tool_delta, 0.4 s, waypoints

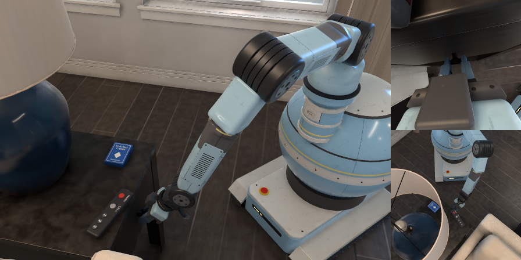R -162 976 667, -61 78 14, 21 -1 98, 26. Camera 1520, 0 67 74, 100 0 0

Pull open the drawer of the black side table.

R490500492500500500474
